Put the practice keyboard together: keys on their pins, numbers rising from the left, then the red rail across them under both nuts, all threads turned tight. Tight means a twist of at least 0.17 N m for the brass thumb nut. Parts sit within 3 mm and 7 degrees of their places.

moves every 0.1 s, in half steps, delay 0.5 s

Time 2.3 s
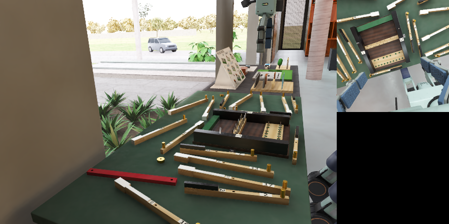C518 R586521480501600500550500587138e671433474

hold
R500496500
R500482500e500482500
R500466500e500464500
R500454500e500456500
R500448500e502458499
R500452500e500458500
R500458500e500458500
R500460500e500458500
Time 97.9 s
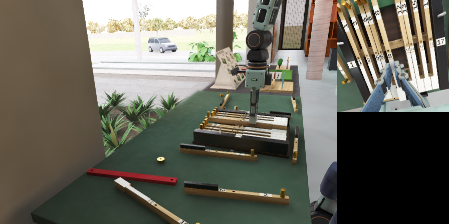C518 R575581466500600500544500590010e596427447

R500510500
R499510498
hold
R500502500
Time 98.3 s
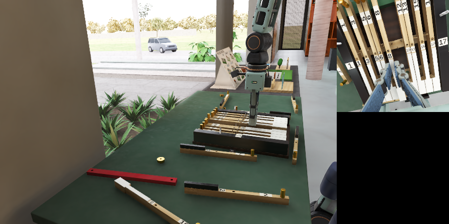C518 R575583466500600500544500590010e594429449

hold
hold
R500500500500500500510
R500500500500500500505
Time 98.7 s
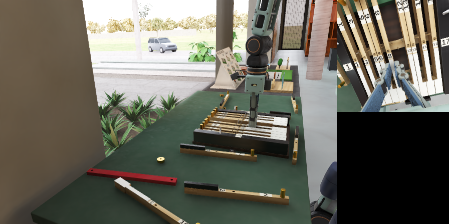C518 R575585466500600500544500590010e593430450

hold
hold
hold
R500490500
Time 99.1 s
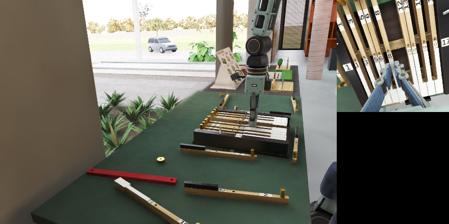C518 R575585466500600500544500590011e593430450

R499474498
R494450493500496500500
R486428487500490500513
R471422473499476498500
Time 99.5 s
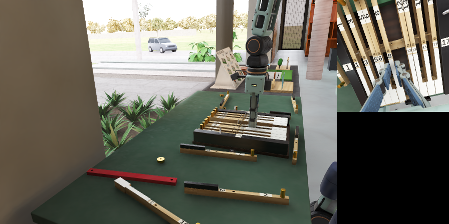C518 R575585466500600500544500590015e593430450

R454432457499460498500
R433454440500444500500
R419476427500432500500
R413492421500426500500
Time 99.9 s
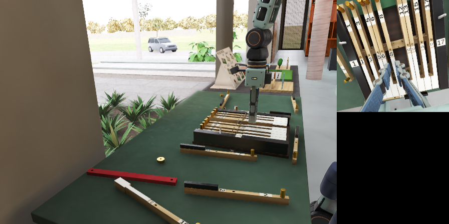C518 R574577465499600500542500591016e597426446

R410498417500424500500
R408502418500424500500
R408504418500424500500
R410508417500424500500
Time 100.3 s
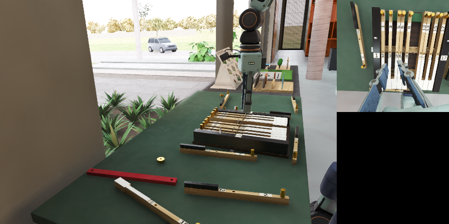C518 R560564453500600500502500600029e603419433

R409512416499424502500
R410520417499424502500
R411526419501424502500
R410532417501424502500
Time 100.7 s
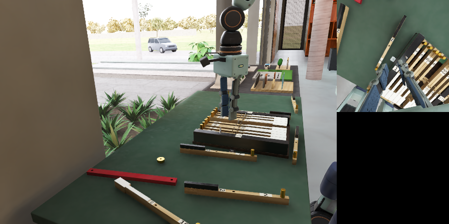C518 R540564435501600501447500585029e593424429

R408536416498424501500e432570480
R411538419498424501500
R410540417499422502500
R411538419501426504500
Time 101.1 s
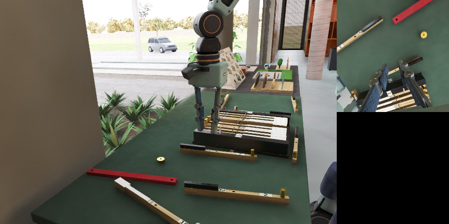C518 R520568417501600501409500541029e580434427

R411532421501428504500
R422526429499434502500
R436520443499446502500
R454514461499460502500
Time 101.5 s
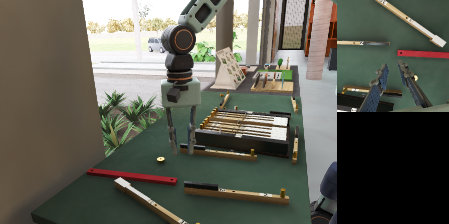C518 R500576399501600500402501483029e565452422

R470510475499476502500
R487504489499490502500
R495500497
R498498501501500502500
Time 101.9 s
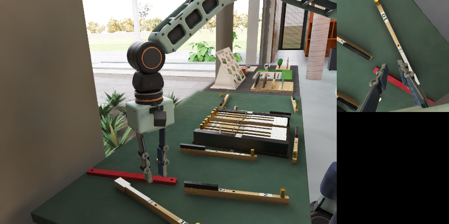C518 R485582385501600500419501442029e556468417

hold
R500500500
R500504500
R499510502
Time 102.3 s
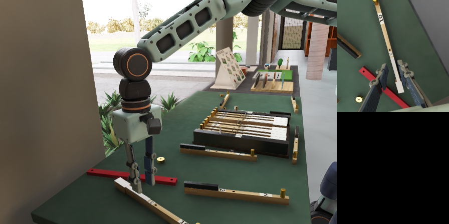C518 R479584380501600500429500429029e553479412

R499518502
R497524503
R496526501
R498528501
